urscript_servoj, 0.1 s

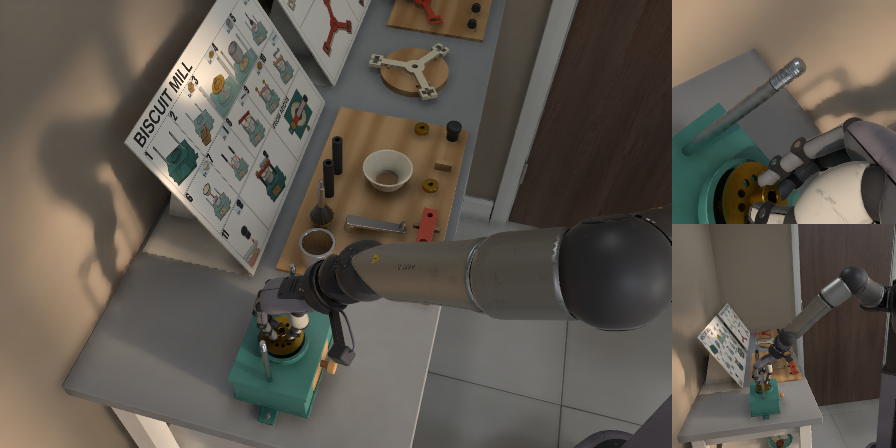R joints 115 -4 -45 98 -53 19 98, 504 -442 99, 5 -5 -100, 67 -74 7, 10, tips 13 27 104, 20 49 106, 5 50 105, -8 36 47. Torso joints 846. Base. Camera 668 -31 893, -32 -52 -79, -85 53 -1
servoj([2.0061, -0.0617, -0.7797, 1.7172, -0.9314, 0.3341, 1.7150])
rq_move(224)
set_thumb([0.013, 0.027, 0.104])
set_index([0.020, 0.049, 0.106])
set_middle([0.005, 0.050, 0.105])
set_ring([-0.008, 0.036, 0.047])
set_torso([0.846])
set_base([0.000, 0.000, 0.0000])

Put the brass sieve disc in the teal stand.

servoj([1.9782, -0.0682, -0.7874, 1.7090, -0.8974, 0.3459, 1.7051])
rq_move(255)
set_thumb([0.014, 0.040, 0.100])
set_index([0.019, 0.042, 0.103])
set_middle([0.005, 0.044, 0.102])
